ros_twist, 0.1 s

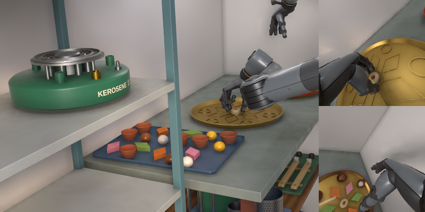R 657 -489 248, -1 1 -100, 77 -64 -2, 96, tips 17 -13 122, 29 106 123, 6 107 125, -18 107 121. L 621 -40 29, 0 0 -100, -100 -8 0, 42, tips 17 -18 123, 26 -76 125, 6 -76 125, -13 -40 65. Base. Camera -270 1459 568, 62 -73 -29, -77 -63 -7

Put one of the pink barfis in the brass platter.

right_twist: {linear: {x: 0.000, y: 0.000, z: 0.000}, angular: {x: 0.00, y: 0.00, z: 0.00}}
right_gripper: {position: 0.096}
right_thumb: {thumb_x: 0.000, thumb_y: 0.000, thumb_z: 0.000}
right_index: {index_x: 0.000, index_y: 0.000, index_z: 0.000}
right_middle: {middle_x: 0.000, middle_y: 0.000, middle_z: 0.000}
right_ring: {ring_x: 0.000, ring_y: 0.000, ring_z: 0.000}
left_twist: {linear: {x: -0.019, y: 0.082, z: 0.125}, angular: {x: 0.00, y: 0.00, z: 0.00}}
left_gripper: {position: 0.043}
left_thumb: {thumb_x: 0.000, thumb_y: 0.000, thumb_z: 0.000}
left_index: {index_x: 0.000, index_y: 0.000, index_z: 0.000}
left_middle: {middle_x: 0.000, middle_y: 0.000, middle_z: 0.000}
left_ring: {ring_x: 0.000, ring_y: 0.000, ring_z: 0.000}
cmd_vel: {linear: {x: 0.000, y: 0.000}, angular: {z: 0.00}}
